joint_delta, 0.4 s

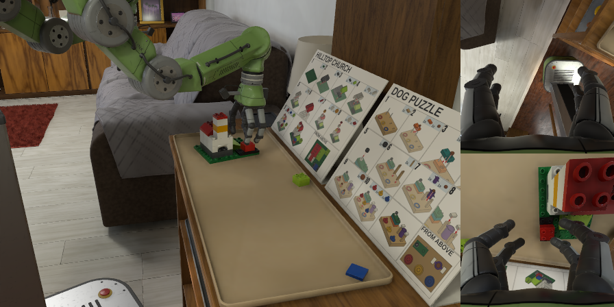R joints -5 19 9 75 129 139 52, 528 -148 77, -9 2 -100, 17 99 0, 70, tips 19 -43 145, 18 43 145, -18 31 147, -18 -31 147. L joints 22 -35 77 73 65 -154 134, 392 321 190, 0 0 -100, 0 -100 0, 126, tips 18 74 147, 18 -74 147, -18 -74 147, -18 74 147. Torso joints 757. Base. Camera -147 -1058 523, 52 75 -41, 83 -56 0

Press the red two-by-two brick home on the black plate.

R501458481554553396565500t500500500i500500500m500500500r500500500 L499502499500499501500500 B500500500
